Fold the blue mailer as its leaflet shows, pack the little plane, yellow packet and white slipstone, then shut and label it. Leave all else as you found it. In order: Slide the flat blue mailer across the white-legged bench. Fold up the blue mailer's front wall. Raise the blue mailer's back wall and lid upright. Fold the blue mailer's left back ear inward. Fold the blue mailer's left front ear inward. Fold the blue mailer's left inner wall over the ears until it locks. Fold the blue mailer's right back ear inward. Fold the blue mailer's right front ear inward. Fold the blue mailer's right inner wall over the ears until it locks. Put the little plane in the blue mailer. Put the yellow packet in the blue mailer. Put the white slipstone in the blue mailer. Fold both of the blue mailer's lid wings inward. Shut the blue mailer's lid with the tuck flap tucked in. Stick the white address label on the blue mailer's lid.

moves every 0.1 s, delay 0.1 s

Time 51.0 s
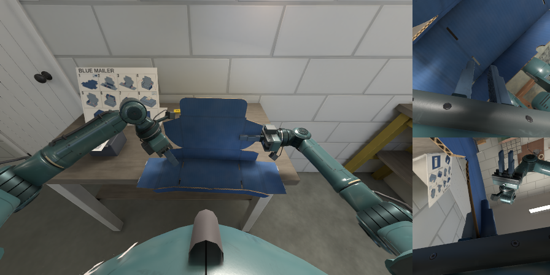C542 R530593351400500502498492400002e601592277 L469606331541591493557468424018e396574288 E500543

L459505521486476480500
L468510531483477481500
L477513539480478482500
L485514546479479483500
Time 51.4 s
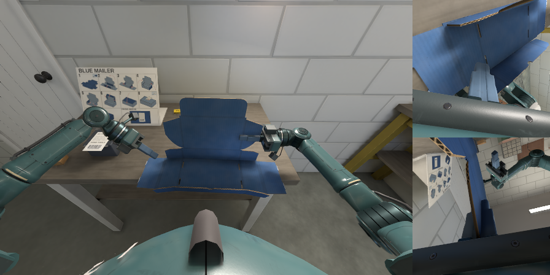C542 R530593351400500502498492400002e601592277 L452608340568573496565437457000e386576274 E500543

L496513551480483486500
L505512553482486489500
L518518541487490494500
L528527523493494498500
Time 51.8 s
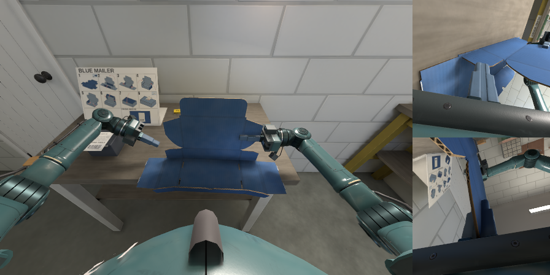C542 R530593351400500502498492400002e601592277 L450613359582556496556418493000e398579285 E500543

L528528502499495499500
L520523485503493498500
L512515475506489500500
L509507472509487503500e464511450
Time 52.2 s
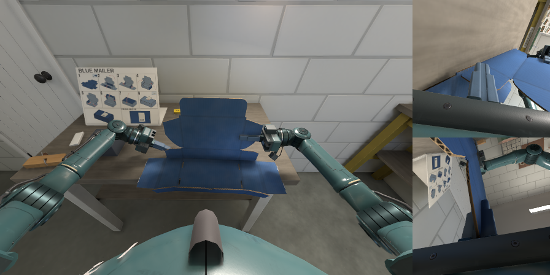C542 R530593351400500502498492400002e601592277 L460623356584555507555416498000e400588280 E500543

L509503472510485506500e464501453
L514502476508485510500
L520500481506485513500
L526499485505486516500
